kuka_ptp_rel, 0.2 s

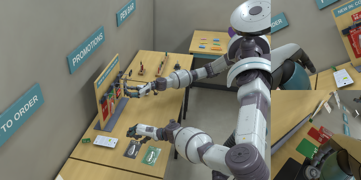R joints 37 40 -45 101 -40 -5 -7, 781 -115 137, 100 -1 3, 1 100 -2, 31, tips 21 31 154, 34 82 154, 9 82 154. L joints 61 87 -82 132 -17 -45 113, 576 374 169, 54 -12 -83, -84 -15 -52, 43, tips 21 -14 153, 21 -101 155, 9 -54 93. Torso joints 545. Base. Camera 247 1332 1183, 26 -79 -56, -96 -29 -4

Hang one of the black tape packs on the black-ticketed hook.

R: PTP_REL {A1 -1.90, A2 -2.90, A3 3.67, A4 -1.99, A5 -2.35, A6 2.79, A7 -1.39}
R: GRIP(16.5)
L: PTP_REL {A1 0.00, A2 0.00, A3 0.00, A4 0.04, A5 0.01, A6 -0.05, A7 -0.03}
L: GRIP(43.7)
